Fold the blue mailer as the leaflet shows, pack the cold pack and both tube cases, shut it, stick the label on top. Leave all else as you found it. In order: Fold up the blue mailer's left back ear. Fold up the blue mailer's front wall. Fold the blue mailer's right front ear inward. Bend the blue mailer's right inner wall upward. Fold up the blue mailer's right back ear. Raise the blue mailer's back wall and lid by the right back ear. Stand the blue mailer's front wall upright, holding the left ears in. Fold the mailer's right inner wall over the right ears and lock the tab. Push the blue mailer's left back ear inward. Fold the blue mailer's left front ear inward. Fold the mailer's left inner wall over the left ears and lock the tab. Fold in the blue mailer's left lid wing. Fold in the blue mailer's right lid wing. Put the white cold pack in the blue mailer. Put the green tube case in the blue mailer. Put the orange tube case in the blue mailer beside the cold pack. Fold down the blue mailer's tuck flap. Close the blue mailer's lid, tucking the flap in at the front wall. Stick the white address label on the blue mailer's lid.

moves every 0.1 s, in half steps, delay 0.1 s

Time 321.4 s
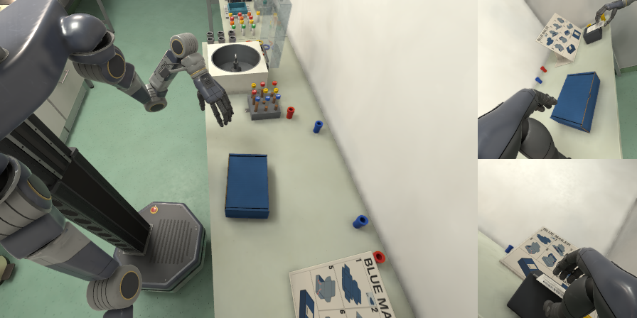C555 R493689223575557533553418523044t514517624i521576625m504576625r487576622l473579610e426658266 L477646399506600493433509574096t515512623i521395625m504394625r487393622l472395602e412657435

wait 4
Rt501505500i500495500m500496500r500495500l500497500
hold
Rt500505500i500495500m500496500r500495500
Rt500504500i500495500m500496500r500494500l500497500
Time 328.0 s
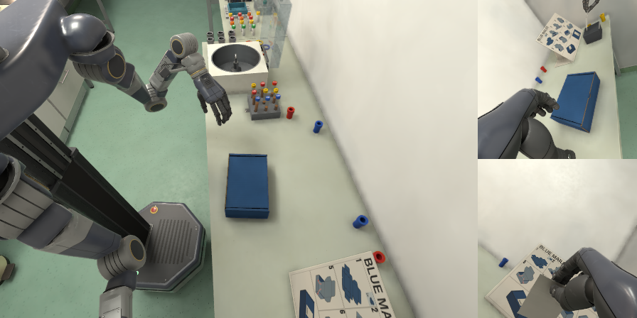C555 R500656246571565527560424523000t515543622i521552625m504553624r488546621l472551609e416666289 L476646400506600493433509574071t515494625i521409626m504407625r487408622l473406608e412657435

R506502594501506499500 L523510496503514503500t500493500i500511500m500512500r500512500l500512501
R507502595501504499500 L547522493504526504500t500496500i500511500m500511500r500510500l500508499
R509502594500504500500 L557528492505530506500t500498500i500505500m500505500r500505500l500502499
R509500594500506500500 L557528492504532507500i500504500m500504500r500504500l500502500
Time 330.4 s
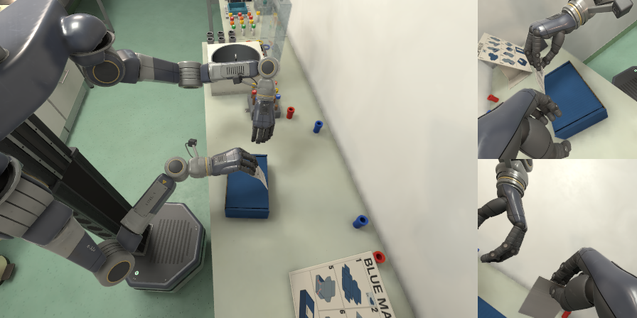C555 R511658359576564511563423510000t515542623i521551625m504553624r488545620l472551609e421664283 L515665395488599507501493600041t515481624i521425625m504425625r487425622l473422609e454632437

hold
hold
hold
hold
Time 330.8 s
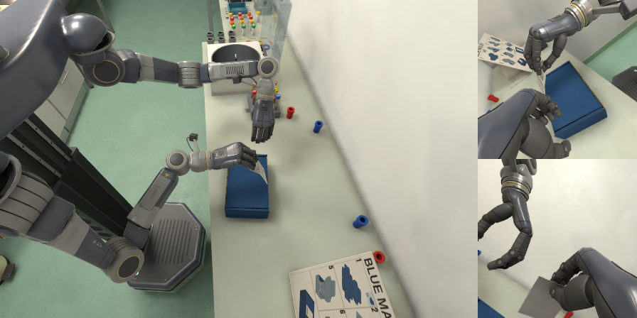C555 R511658360576564511564424510000t515542623i521551625m504553624r488545620l472551609e421664283 L514665395488599507500493600041t515481624i521425625m504425625r487425622l473422609e454632437

R500500497 L500500497
R499498496
hold
hold
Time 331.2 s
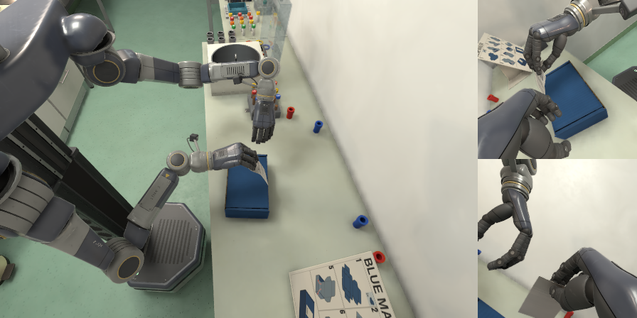C555 R511658360576565511564424510000t515542623i521551625m504553624r488545620l472551609e421664283 L515665395488599507501493600041t515481624i521425625m504425625r487425622l473422609e454632437

hold
hold
R496526498
R492552497
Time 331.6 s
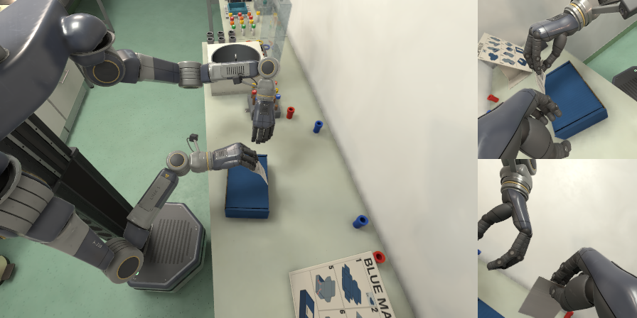C555 R511660359576565511564424510000t515542623i521551625m504553624r488545620l472551609e419665283 L515665395488599507501493600041t515481624i521425625m504425625r487425622l473422609e454632437

R482556495
R472550493
R467546490
R464544489t503524489i498480489m500490494 L498502491
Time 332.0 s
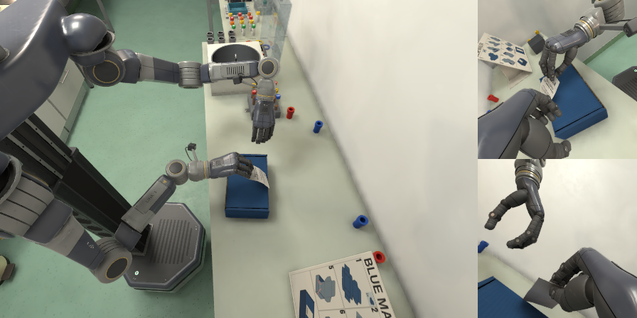C555 R506672358576565511564424510000t514540623i521549625m504553624r488545620l472551609e408667284 L515665395488599507500493600041t515481624i521425625m504425625r487425622l473422609e454632437

R466542492t504525488i497479489m500489494r500499499l500498500 L498514462
R472540493 L498526429
R478538493m502490495 L498532413
R483532493t504526488 L497532412
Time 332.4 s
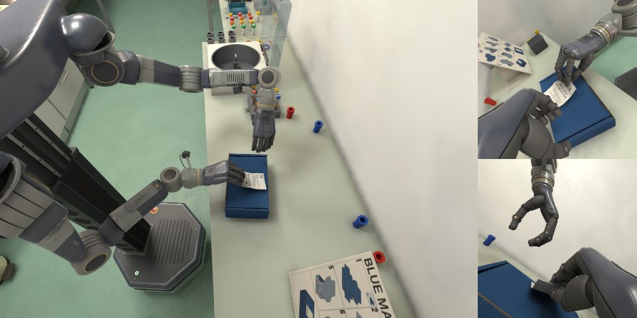C555 R500681357576565511564424510000t514540624i521548625m503551624r488544619l472549609e392668290 L515670382487599507501493600041t515481624i521425625m504425625r487425622l473422609e456635431

R489518497 L496534418e512510468
R495506497 L496538426
L497544436
L496546447
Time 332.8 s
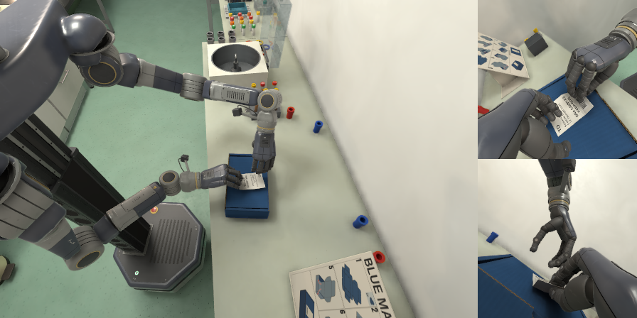C555 R499684357576565511564424510000t514540624i521548624m505552624r488544619l472549609e389668291 L515678367487599507501493600041t515481624i521425625m504425625r487425622l473422609e458636426

L497536470
L498526491
L497522500
L497520500
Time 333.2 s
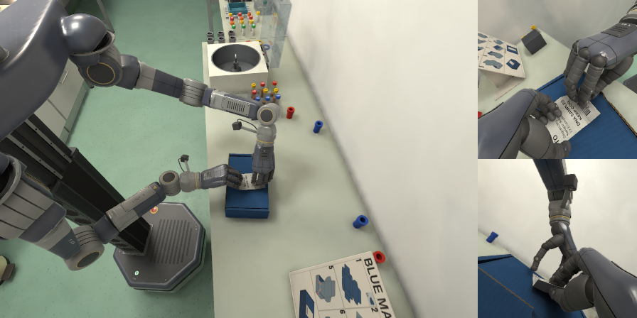C555 R499683357576565511564424510000t514540624i522549625m505551624r488545619l472549609e389668291 L514686362488599506501494600041t515481624i521425625m504426625r488425622l473422609e457640421

Rt505527488i497480489 L499516501r500499500
Rm500493496 Lm499498501
Li500499500
Lm499497502
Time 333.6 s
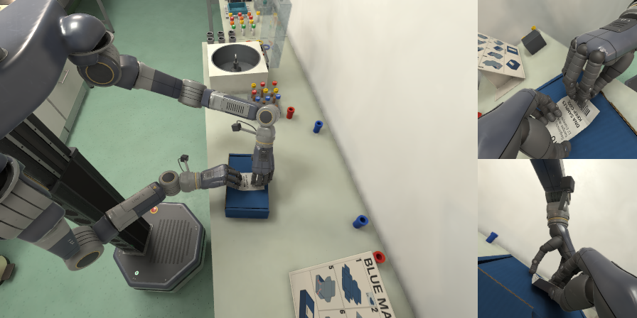C555 R499683356576564511564424509000t515539624i521549625m505550623r488545619l472549609e389668291 L514686361488599505501495600040t515481624i521426625m505427624r488426621l473422609e457640420

Rt503521491i498484492m500495497 Lr500498501
Rt501507498i499495498m500498499 Li500498500m499496502r500497501
Rt500499500i500501500m500501500r500501500l500501500
Rt500498500i500502500m500502500r500502500l500503500 Lm499496503
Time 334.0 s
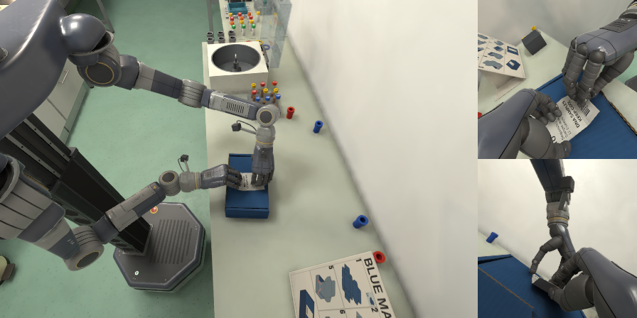C555 R499683356576564511564424509000t515539624i521549625m505550624r488545619l472549609e389668291 L514686361488599505501495600041t515481624i521425625m504427624r488426621l473422609e457640421

Rt500497500i501504500m500503500r500504500l500504500 Lm499495503
Rt500496500i500505500m500505500r500505500l499505500
Rt500487500i500515501m500513501r499516501l499519500 Li500501500r499498500
Rt500484499i500515500m499513501r499519502l500515500 Lm498494503
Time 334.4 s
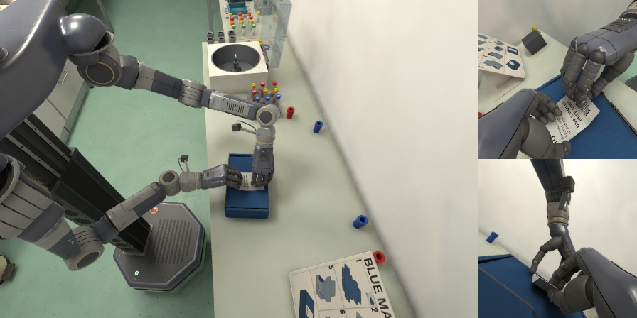C555 R499684357576565511564424510009t515533624i521557625m505557624r488552620l471557610e389668291 L514686361489599505501495600041t515481624i521424625m504426625r488424622l473422609e457640421

Rt500484499i500512500m499512501r500516502l501511500
Rt500488499m499506501r500509501l501506500
Rl501504500 Lm498493503
Rt499494500
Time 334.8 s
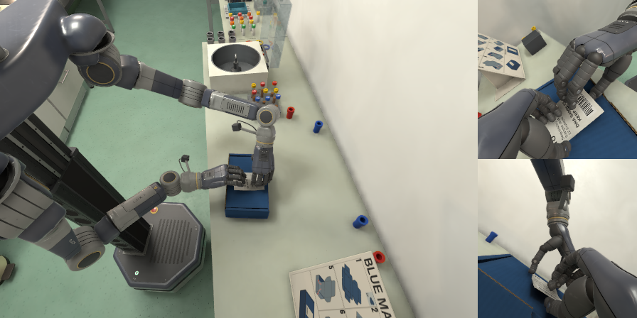C555 R500683356576564511564423509032t516521623i521568625m504568625r487569621l472570610e390668291 L514686361488599505501495600041t515481624i521425625m504427625r487423622l473422609e457640421

Rm500501500 Lm499492503
Rt498496501 Lr501500500
Rt498497501
Rt499498501e506500492 Lm499491503r501501500
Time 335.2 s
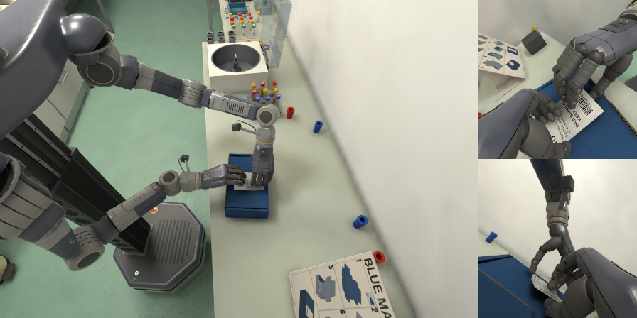C555 R499683357576564511564423510034t515520623i521569625m504569625r487569621l473571610e389668291 L514686362488599505501495600041t515481624i521425625m504426625r488423622l473422609e457640421

R494500500t499499501 Lr500501500
R486496499 Lm499491504
R473494494t500500501e457494512
R459492493t500502501e441488515
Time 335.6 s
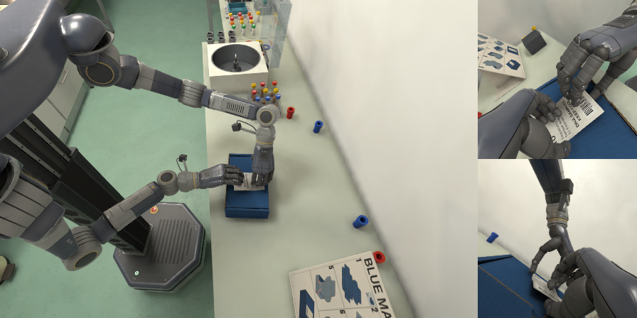C555 R497683356576565511564424510034t514519624i521569625m504569625r487569621l473571610e388667291 L514686362488599505501495600041t515481624i521425625m504426625r488424622l473422609e457640421

R452482492501500501500t501505500e429482520 Lm498490503
R452458489500500508500
R457440476498500513500 L494506503
R469440453498500515500 L483492502m499490503
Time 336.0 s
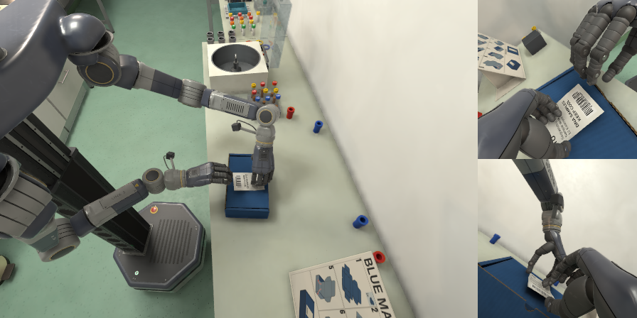C555 R485675353572569511568427510030t515524625i521569625m504569625r487569621l473571610e368661298 L514686362489599505501495600042t515481624i521425625m503425626r488424622l473422609e457640421

R477448435498500515500t500501500 L472484501m500490503
R483454427498502513500e465480497 L466490501m501495501
R486460424497500511500 L465498499m501505498
R488462420496500514500 L472510498m501508497
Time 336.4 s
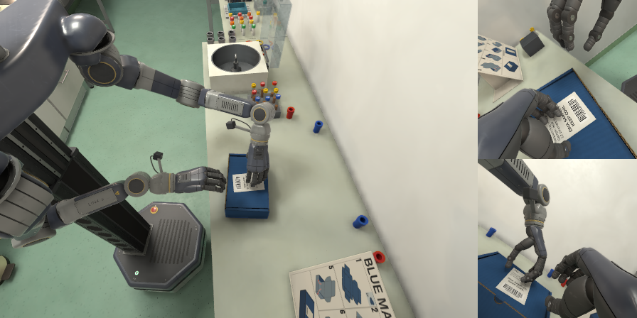C555 R482666340565575509575434510029t515525625i521569625m504569625r487569621l473571610e358656301 L509685362488599506500494600046t515481624i521425625m503416628r488424622l473422609e454642423

R489462419498500515500 L486522499m501508497
R490474447499498511500 L496518501
R495490483 L497510503
L493498504m500501501
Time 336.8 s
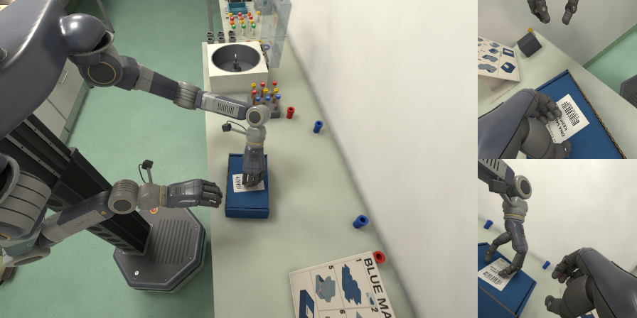C555 R480659326558581509580441512029t515525625i521569625m504569625r487569621l473571610e360657290 L506687362489599506501494600042t515482624i521425625m504424624r488424621l473422609e451645423

L486484505e499496511
L470482503m500501501
L453494502
L460510501m500499500
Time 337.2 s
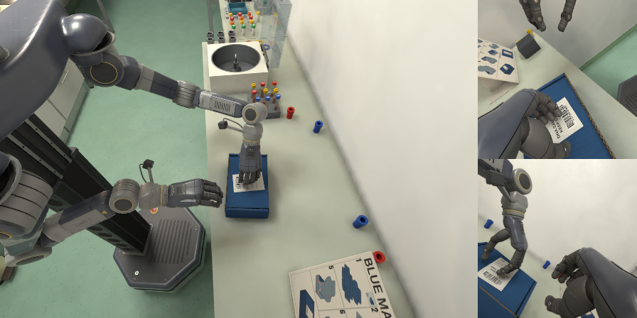C555 R480659327558581509580441512029t515525625i521569625m504569625r487569621l473571610e360657291 L500685363488599506500494600041t515482624i521425625m504425625r488424622l473422609e447647426

L482522500m500499500
R499500499 L494518500
hold
L499508501
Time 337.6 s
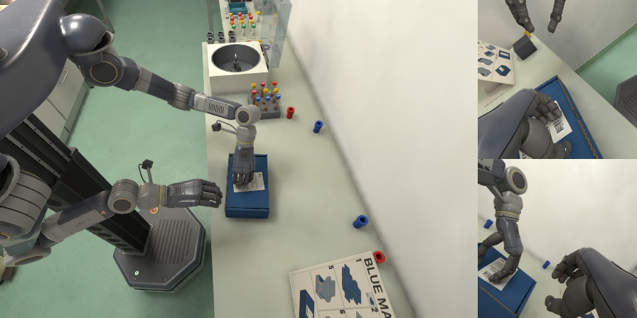C555 R480659326558581509580441512029t515525625i521569625m504569625r487569621l473571610e360657291 L498687362488599506500494600041t515482624i521425625m504426624r488424621l473422609e445649426

hold
hold
Lm500498502
Lm499497502
R499500501
Lm499496503
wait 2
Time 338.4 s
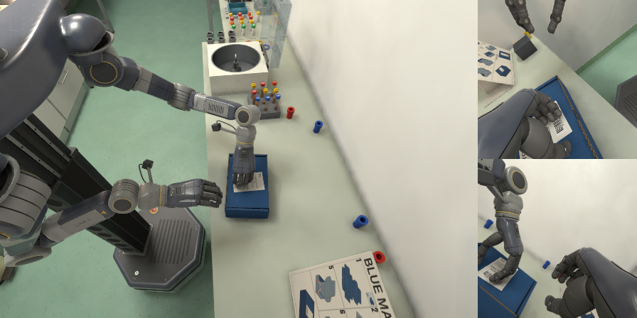C555 R480659327558581509580441512029t515525625i521569625m504569625r487569621l473571610e360657291 L498687362489599505501495600041t515481624i521425625m504427625r488424622l473422609e444649426

L499494496m500495503
L498484486
L499488472496502501500
L498500464489502499500m500501499
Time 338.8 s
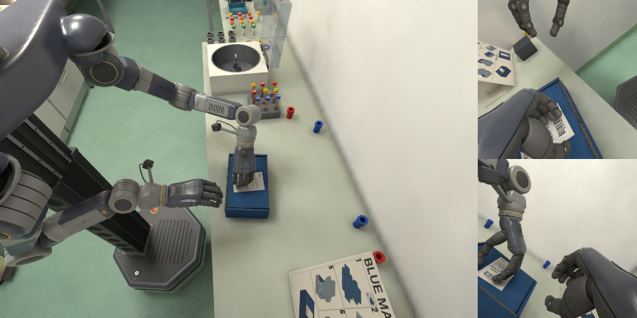C555 R480660327558581509580442512029t515525625i521569625m504569625r487569621l473571610e360658291 L498685359488599505501495600043t515481624i521425625m504422627r488424622l473422609e446648425

L497516476492502500500m500503498
L498526491
L497520500
L500512503
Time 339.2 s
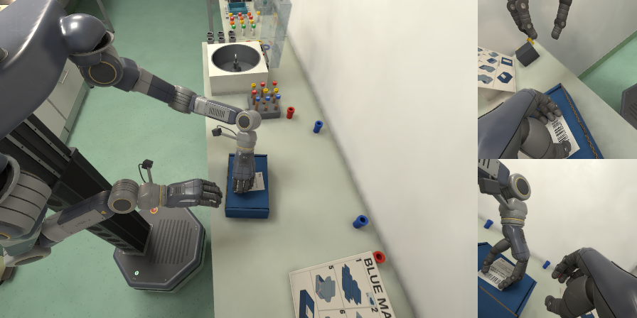C555 R479659326558581509580441512029t515525625i521569625m504569625r487569621l473571610e360657291 L498687355489599500502500600041t515481624i521425625m504426624r488424621l473422609e445649423

L507496505501500501500
L518482502t501500500
L537482499m500499501
L546496497
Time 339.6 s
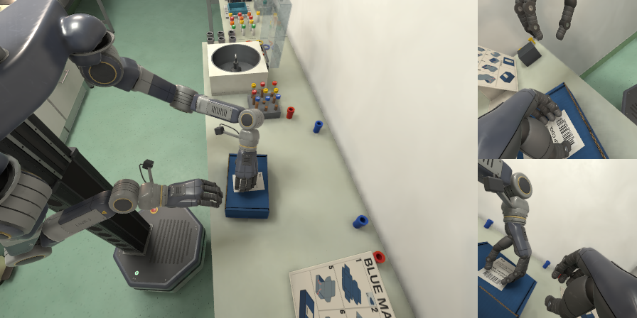C555 R480660327558581509580442512029t515525625i521569625m504569625r487569621l473571610e360658291 L501685356488599500502500600042t515481624i521425625m504425625r488424622l473422609e447648423

L530514497e525480491
L507524499
L499518501
L498512504m499499501
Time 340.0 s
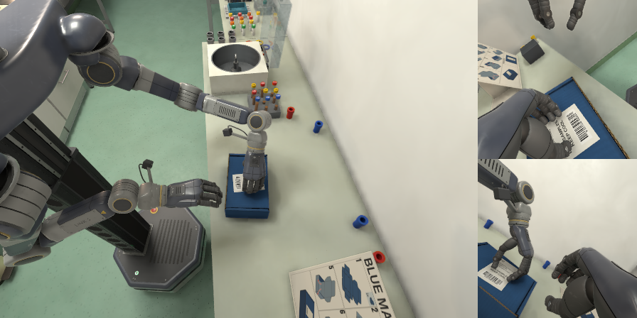C555 R479659326558581509580441512029t515525625i521569625m504569625r487569621l473571610e360657291 L506687355489599499502501600041t515481624i521425625m504426624r488424622l473422609e452644421

L507496505
L518482502
L534484499
L543496497
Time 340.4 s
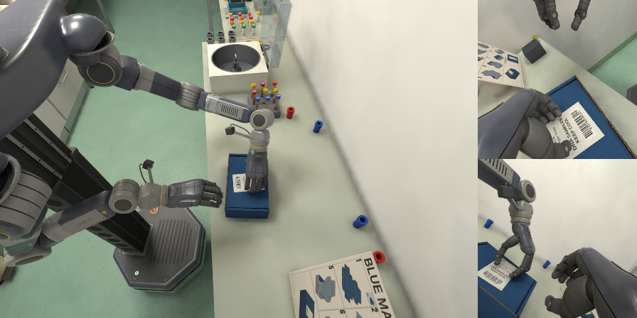C555 R480660327558581509580442512029t515525625i521569625m504569625r487569621l473571610e360657291 L511685355488599500502500600042t515481624i521425625m504425625r488424622l473422609e456642420

L528512499
L507524499
L497518500
L498512507
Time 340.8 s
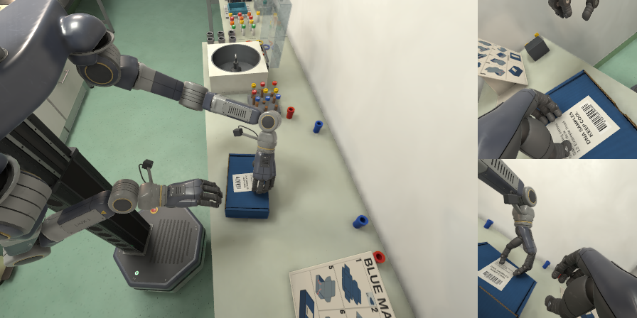C555 R479659326558581509580441512029t515525625i521569625m504569625r487569621l473571610e360657291 L515687354488599500502501600041t515481624i521425625m504426624r488424622l473422609e458640417

L499496517m500498502
L501482534t500501500
L501484561
L498498576
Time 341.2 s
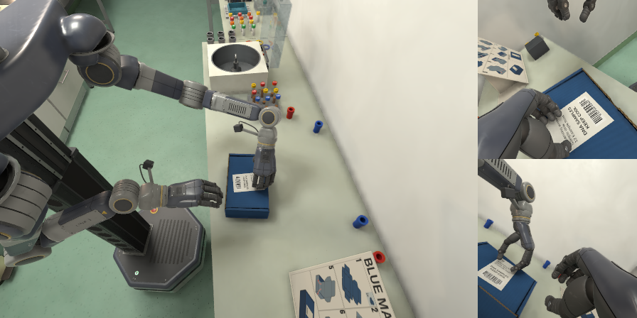C555 R480660326558581509580442512029t515525625i521569625m504569625r487569621l473571610e360657291 L516685362488599500502500600042t515482624i521425625m504424626r488424622l473422609e457640421

L497516551
L496524517e500500506
L497518500
L499512501m500500501
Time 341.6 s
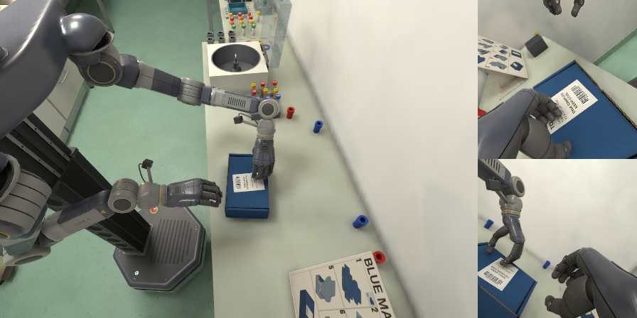C555 R479659327558581509580441512029t515525625i521569625m504569625r487569621l473571610e360657291 L515687368489599499502501600042t515482624i521425625m504426624r488424622l473422609e455640424

L499498501m500499501
L497482503
L499482501m500499501
L497488500
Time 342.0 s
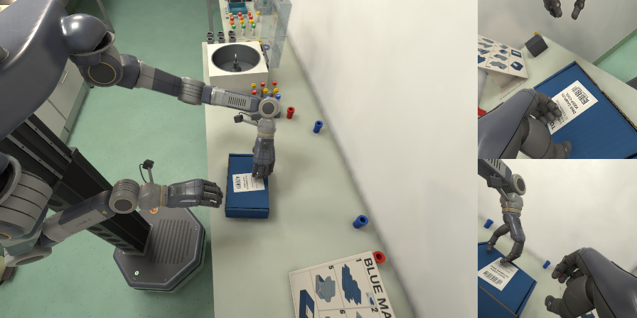C555 R480660327558581509580441512029t515525625i521569625m504569625r487569621l473571610e360657291 L516685369488599500502500600042t515482624i521425625m504425625r488424622l473422609e456640424

L496496498
hold
hold
hold
R494492473497492508500t500492500i500509500m500508500r500508500l500509500 L486468515503498500500t500509500i500491500m500492499r500491500l500491500
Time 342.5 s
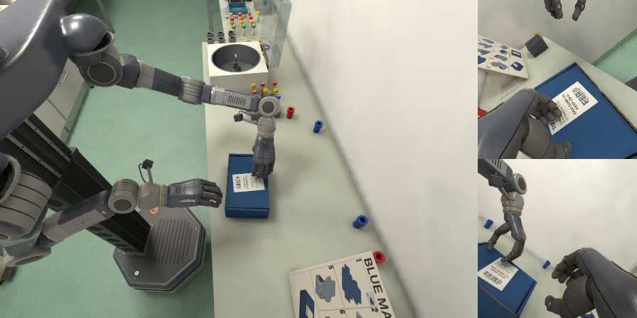C555 R480659327558581509580441512029t515525625i521569625m504569625r487569621l473571610e360657291 L515684369488599500502500600042t515482624i521425625m504424626r488424622l473422609e456639424

R492484446491484516500t500483500i500517500m500516500r500516500l500517500 L473436532508498500500t500517500i500483500m500483499r500484500l500486499
R488478438490478519500t500476500i500524500m500523500r501518501l500519498 L464428538507494499500t500524500i500476500m500476500r500480500l500482496
R488478436492476521500t500474499i500525500m500522501r501521500l500518495 L458436537506488497500t500523499i500481500m500478500r500480500l500485494
R488476436490474522500t500478498i500521499m500522500r500521500l501513495 L452442540502478496500m500485500l499488494e455512543
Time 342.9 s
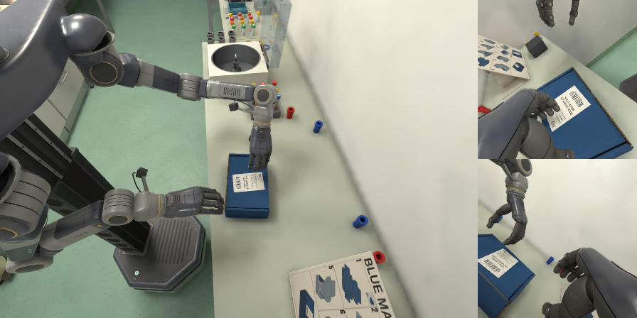C555 R478657317548587510584451523060t515510625i521585626m504584625r487583622l472587610e364660286 L511674375488599504500496600074t515497625i521408626m504408625r488409622l473408608e453639430

R488476436490472522500r500515499l500511495 L447448542499470496500i500494499r500492500
R488478436490474522500r500509499l499507497 L442454541497466494500r500495500l499494497
R487478434490474522500r500504500l499504498 L443460538496466493500i500497499
R489482446492480518500r500503500 L453468528495472494500l500497498
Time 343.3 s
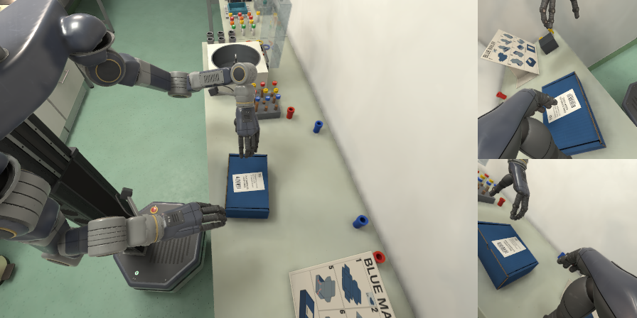C555 R475652301530595511584469545096t515488623i521604625m504606626r488605622l472602603e393668293 L498661385493600501475497597096t515512623i521395625m504394625r487394622l472398604e435646439

R492488461495486512500 L469478519496482496500
R493494471497490511500 L477484513499486499500
R494492476495492510500 L478486512499488499500
R497492476497492508500e544494474 L478486514497488497500
